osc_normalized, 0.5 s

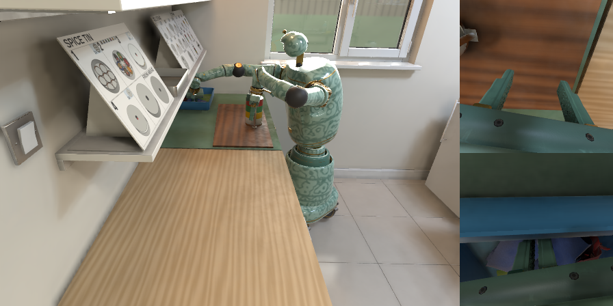R 729 -352 22, 2 -37 -93, 100 3 1, 7. L 461 186 131, 13 0 -99, 34 94 4, 64. Base. Camera 830 1580 676, -16 -87 -47, -99 17 2

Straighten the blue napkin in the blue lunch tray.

[-0.016, -0.001, 0.051, 0.002, -0.091, -0.006, 0.72, 0.000, 0.000, 0.000, 0.000, 0.000, 0.000, -0.16, 0.000, 0.000, 0.000]
